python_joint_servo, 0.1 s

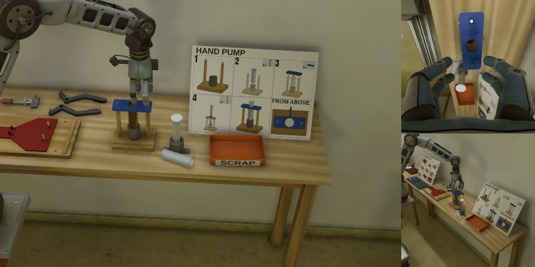R joints 47 28 94 0 58 -46, 681 -425 207, 0 -1 -100, 100 -2 0, 57, tips 18 -37 147, 18 37 146, -18 37 146, -18 -36 146. Torso joints 384. Base. Camera -587 -608 1228, 73 0 -68, 3 -100 4
arm.servo_j([0.826, 0.485, 1.636, -0.006, 1.011, -0.803])
arm.gripper.move(0.057)
arm.move_thumb(0.018, -0.037, 0.147)
arm.move_index(0.018, 0.037, 0.146)
arm.move_middle(-0.018, 0.037, 0.146)
arm.move_ring(-0.018, -0.036, 0.146)
torso.move(0.384)
base.move(0.000, 0.000, 0.000)

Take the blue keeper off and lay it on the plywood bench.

arm.servo_j([0.786, 0.469, 1.698, -0.003, 0.969, -0.765])
arm.move_index(0.018, 0.037, 0.147)
arm.move_middle(-0.018, 0.037, 0.147)
arm.move_ring(-0.018, -0.037, 0.146)
